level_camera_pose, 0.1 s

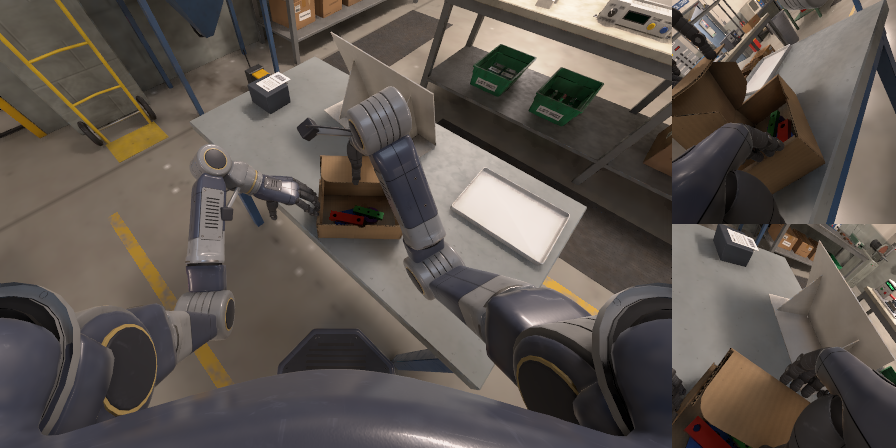R 45 429 399, 0 100 0, 3 0 100, 67, tips 15 6 124, 21 88 125, 4 88 125, -12 88 122, -27 89 109. L -111 571 356, 17 98 2, -98 18 -4, 96, tips 15 12 123, 21 -104 125, 4 -106 125, -12 -106 121, -28 -105 102. Base. Head 0 60. Camera 1454, 0 87 50, 100 0 0
R511607350500600500503500600067t500500500i500500500m500500500r500500500l500500500 L472643339517598502402518496096t500500500i500500500m500500500r500500500l500500500 B500500500 E500500

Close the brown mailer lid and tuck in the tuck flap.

R511614345500600500503500600068t500499500r500501500l500501500 L472645339514599501401514495088i500498499m500510502
